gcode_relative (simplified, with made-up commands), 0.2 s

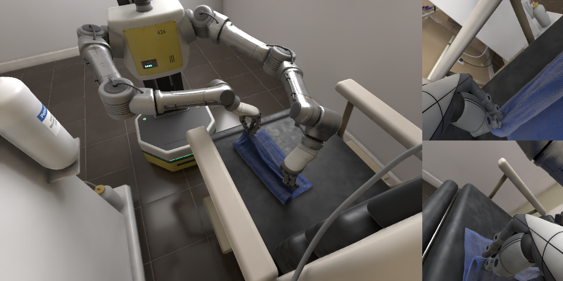R 543 281 621, 23 3 -97, 31 94 11, 0, tips 17 40 135, 26 54 136, 8 54 136, -11 51 132. L 808 312 621, 27 6 -96, -25 97 0, 0, tips 17 -43 135, 26 -52 135, 7 -55 137, -11 -51 131. Camera 1044 -33 1299, -59 16 -79, 32 94 -5

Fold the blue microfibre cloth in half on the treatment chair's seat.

T1 G91 G1 X-1.3 Y18.2 Z-2.3
T2 G91 G1 X-1.7 Y14.0 Z-5.0
T2 M100 (thumb) 1.0 -0.6 -0.5
